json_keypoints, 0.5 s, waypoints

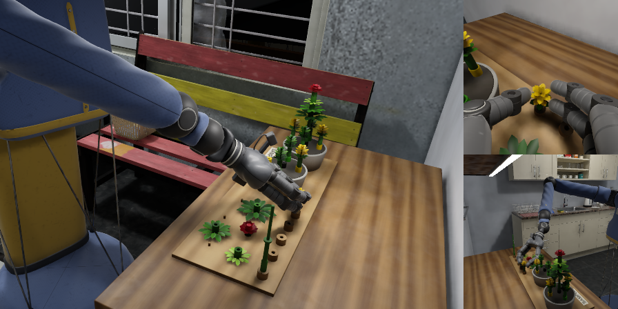R 854 181 74, 51 65 -56, 79 -62 0, 26, tips 0 -25 176, 15 23 178, -15 23 178. Base. Camera 1231 -528 571, -56 69 -46, 75 66 8
{"arm": {"points": [792.5, 102.6, 141.0, 835.9, 194.9, 73.9, 871.9, 166.8, 74.0], "thumb": [0.0, -25.3, 175.6], "index": [15.2, 23.0, 177.6], "middle": [-15.2, 22.9, 177.6]}, "base": [0.0, 0.0, 0.000]}

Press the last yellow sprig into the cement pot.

{"arm": {"points": [772.0, 98.3, 165.7, 824.5, 184.2, 98.7, 847.6, 164.9, 98.8], "thumb": [0.0, -19.7, 173.4], "index": [15.2, 18.9, 176.3], "middle": [-15.2, 18.8, 176.3]}}
